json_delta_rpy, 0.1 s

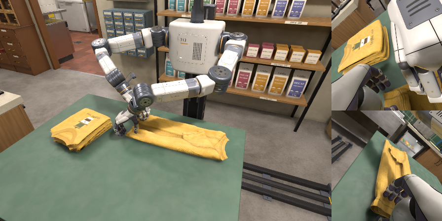R 489 -137 27, 3 14 -99, 18 97 14, 40, tips 15 19 124, 21 75 125, 4 74 125, -13 75 122, -27 77 109. L 613 -135 27, -2 9 -100, -17 98 9, 40, tips 15 -19 124, 21 -74 126, 4 -74 125, -13 -75 121, -28 -77 109. Base. Camera 1149 258 592, -76 -31 -58, -37 93 0

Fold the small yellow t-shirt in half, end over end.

{"right": {"position": {"x": 0.1, "y": 0.1, "z": -3.5}}, "left": {"position": {"x": 0.3, "y": 0.3, "z": -3.5}}}
